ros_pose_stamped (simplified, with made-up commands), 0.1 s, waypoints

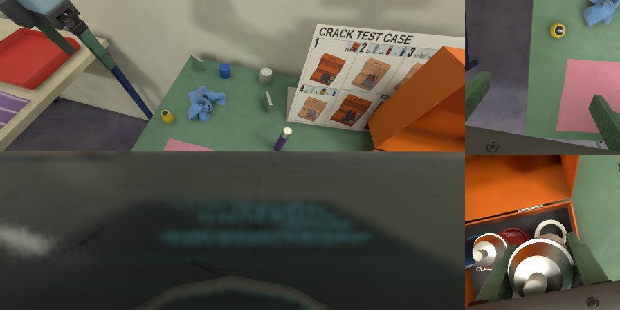R 167 -823 201, 37 -10 -92, -28 -96 0, 52. L 465 319 300, 7 -4 -100, -42 -91 0, 110. Base. Head 0 66. Camera 127 0 520, 41 0 -91, 0 -100 0
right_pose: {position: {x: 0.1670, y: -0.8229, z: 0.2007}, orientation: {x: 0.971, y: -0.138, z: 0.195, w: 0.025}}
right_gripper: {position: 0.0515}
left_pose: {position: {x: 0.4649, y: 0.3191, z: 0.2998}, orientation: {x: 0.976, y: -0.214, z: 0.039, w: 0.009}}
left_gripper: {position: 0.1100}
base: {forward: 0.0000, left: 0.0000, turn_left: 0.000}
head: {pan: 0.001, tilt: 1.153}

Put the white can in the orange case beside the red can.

right_pose: {position: {x: 0.1842, y: -0.8294, z: 0.1754}, orientation: {x: 0.971, y: -0.139, z: 0.192, w: 0.031}}
right_gripper: {position: 0.0416}
left_pose: {position: {x: 0.4647, y: 0.3194, z: 0.2998}, orientation: {x: 0.977, y: -0.208, z: 0.039, w: 0.008}}
base: {forward: 0.0005, left: 0.0002, turn_left: 0.001}
head: {pan: 0.004, tilt: 1.150}
